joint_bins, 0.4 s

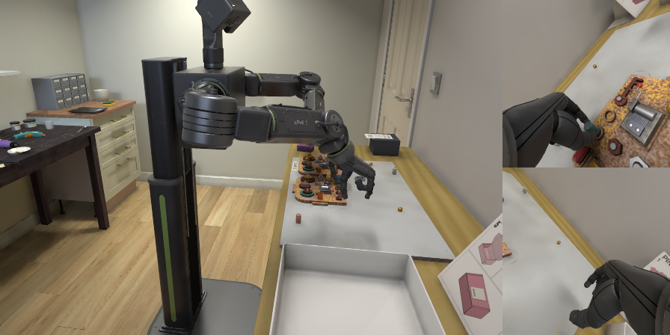R joints 113 75 -121 124 62 -52 50, 483 -277 949, 0 1 -100, 98 18 0, 27, tips 13 12 105, 13 67 105, 6 36 63, -8 34 55, -18 32 50. L joints 89 33 -109 120 40 -68 88, 467 38 873, 0 0 -100, -97 25 0, 2, tips 13 -30 104, 13 -52 105, 5 -38 52, -9 -35 47, -18 -35 43. Torso joints 693. Base. Camera 348 -1101 1314, -15 93 -35, 99 16 0

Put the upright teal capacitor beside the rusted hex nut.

128 128 128 128 128 128 128 87 128 128 128 128 128 128 128 128 128 128 128 128 128 128 128 126 128 127 127 126 129 128 0 128 128 128 128 128 128 128 128 128 128 128 128 128 128 128 128 128 128 128
